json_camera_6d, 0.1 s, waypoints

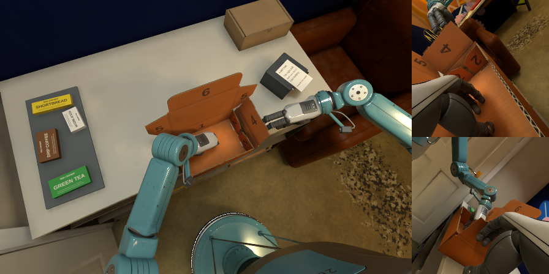R 204 -32 659, -49 34 80, -85 3 -53, 50, tips 15 15 124, 21 79 126, 4 80 125. L -11 40 710, -13 26 96, -83 49 -25, 33, tips 15 -26 124, 23 -82 127, 4 -67 125. Base. Camera 1454, 8 -32 -95
{"right": {"position": [0.204, -0.032, 0.659], "rotation": [0.206, 0.941, -0.269, -0.846, 0.033, -0.532], "gripper": 0.050, "thumb": [0.015, 0.015, 0.124], "index": [0.021, 0.079, 0.126], "middle": [0.004, 0.080, 0.125]}, "left": {"position": [-0.011, 0.040, 0.710], "rotation": [0.536, 0.831, -0.151, -0.834, 0.494, -0.246], "gripper": 0.033, "thumb": [0.015, -0.026, 0.124], "index": [0.023, -0.082, 0.127], "middle": [0.004, -0.067, 0.125]}, "base": [0.000, 0.000, 0.000]}

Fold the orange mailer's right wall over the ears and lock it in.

{"right": {"position": [0.138, -0.040, 0.657], "rotation": [0.236, 0.963, -0.128, -0.815, 0.125, -0.565], "gripper": 0.050, "thumb": [0.015, 0.015, 0.124], "index": [0.021, 0.079, 0.126], "middle": [0.004, 0.079, 0.125]}, "left": {"position": [-0.014, 0.049, 0.723], "rotation": [0.531, 0.835, -0.148, -0.831, 0.478, -0.284], "gripper": 0.030, "thumb": [0.015, -0.027, 0.124], "index": [0.023, -0.075, 0.127], "middle": [0.004, -0.068, 0.125]}, "base": [0.000, 0.000, 0.000]}
